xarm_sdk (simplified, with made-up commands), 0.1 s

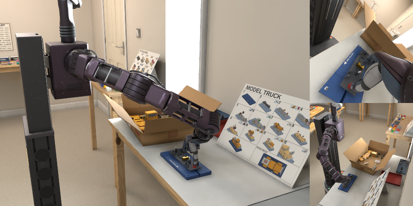R 390 -431 48, 0 4 -100, 1 100 4, 38, tips 13 5 104, 12 73 105, 5 37 62, -8 34 55, -18 33 50. Base. Camera -168 -1348 575, 40 87 -28, 91 -42 -1
arm.set_servo_cartesian([389.6, -430.9, 47.7, 177.6, 0.1, 179.7])
arm.set_gripper_position(399)
arm.move_thumb(12.5, 4.6, 104.5)
arm.move_index(12.3, 73.3, 105.2)
arm.move_middle(5.4, 36.7, 62.3)
arm.move_ring(-8.5, 33.7, 55.4)
arm.move_little(-17.7, 33.4, 49.5)
base.move(0.0, 0.0, 0.0)

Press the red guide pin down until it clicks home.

arm.set_servo_cartesian([389.6, -430.3, 43.9, 177.6, 0.2, 179.7])
arm.set_gripper_position(395)
arm.move_thumb(12.7, 5.5, 104.5)
arm.move_index(12.7, 73.1, 105.1)
arm.move_middle(5.4, 36.7, 62.4)
arm.move_ring(-8.5, 33.7, 54.8)
arm.move_little(-17.8, 33.4, 49.3)
